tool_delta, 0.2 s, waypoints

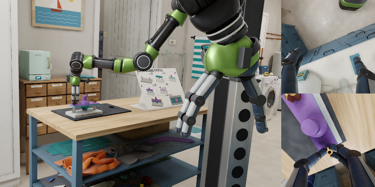R -353 323 1522, 0 100 -4, 37 -4 -93, 7, tips 0 -12 145, 12 11 146, -12 14 146. L 149 125 454, 0 100 0, 97 0 24, 126, tips 0 75 145, 12 -74 147, -12 -74 147. Base. Camera 420, 1 17 99, 100 -6 0

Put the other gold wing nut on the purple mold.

R500499500500499516493t500502499i500499499m500498499 L500500500 B500500500
